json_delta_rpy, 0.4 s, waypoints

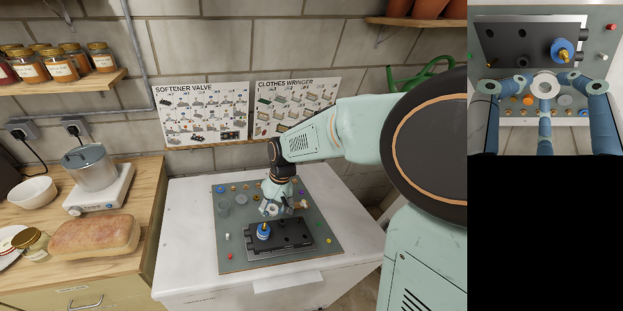R 406 11 170, 1 0 -100, 50 87 0, 37, tips 0 -27 146, 23 13 146, -23 12 146. Base. Camera 56 197 704, 77 -12 -63, -15 -99 0

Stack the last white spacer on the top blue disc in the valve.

{"arm": {"position": {"x": -33.5, "y": 31.6, "z": -3.3}, "rotation": {"roll": 0.3, "pitch": 0.4, "yaw": 0.0}, "grip": 0.16, "thumb": {"thumb_x": 0.0, "thumb_y": 3.5, "thumb_z": -1.3}, "index": {"index_x": -5.2, "index_y": -3.7, "index_z": -2.0}, "middle": {"middle_x": 5.5, "middle_y": -2.7, "middle_z": -1.9}}, "base": {"forward": -0.1, "left": 0.0, "turn_left": 0.0}}
